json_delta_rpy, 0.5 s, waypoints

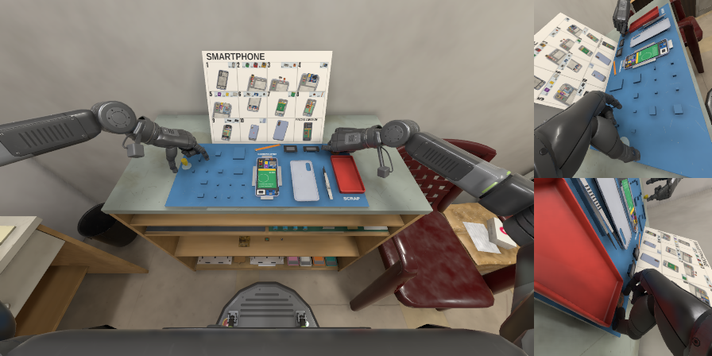R 585 -249 13, 57 -5 -82, 11 99 1, 14, tips 17 27 106, 17 67 108, 6 44 66, -10 40 59, -22 40 53. L 486 239 53, 0 0 -100, -50 87 0, 59, tips 15 4 124, 15 -97 125, 7 -44 74, -10 -40 66, -21 -39 60. Base. Head 0 50. Camera 90 0 494, 61 0 -79, 0 -100 0

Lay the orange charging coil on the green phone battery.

{"right": {"position": {"x": -7.5, "y": 15.9, "z": 28.3}, "rotation": {"roll": -0.3, "pitch": -0.1, "yaw": -4.8}, "grip": 0.00, "thumb": {"thumb_x": 0.4, "thumb_y": 2.3, "thumb_z": -0.6}, "index": {"index_x": 1.0, "index_y": -4.0, "index_z": -1.0}, "middle": {"middle_x": 0.0, "middle_y": -0.6, "middle_z": 1.2}, "ring": {"ring_x": 0.0, "ring_y": 1.2, "ring_z": 0.8}, "little": {"little_x": 0.4, "little_y": 0.2, "little_z": 1.0}}, "left": {"position": {"x": -0.2, "y": -0.3, "z": 0.3}, "rotation": {"roll": -0.1, "pitch": 0.0, "yaw": 0.0}, "middle": {"middle_x": 0.0, "middle_y": 0.0, "middle_z": 0.1}, "ring": {"ring_x": -0.1, "ring_y": -0.2, "ring_z": -0.1}, "little": {"little_x": -0.6, "little_y": 0.0, "little_z": -0.5}}, "base": {"forward": 0.0, "left": -0.1, "turn_left": 0.0}, "head": {"pan": -0.1, "tilt": -0.1}}
